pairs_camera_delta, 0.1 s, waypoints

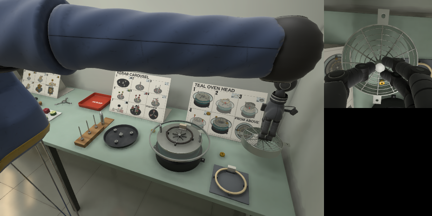R 477 123 855, -3 85 52, -37 48 -80, 10, tips 0 -17 176, 15 16 178, -15 16 178. Base. Camera 725, 0 -85 -53

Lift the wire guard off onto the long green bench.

position x=+0 y=+60 z=+37 rotation rx=+0.2 ry=+0.4 rz=-1.6 grip=-10 thumb thumb_x=+0 thumb_y=+18 thumb_z=-8 index index_x=+0 index_y=-13 index_z=-4 middle middle_x=+0 middle_y=-14 middle_z=-6 | base forward=+0 left=+0 turn_left=+0.0
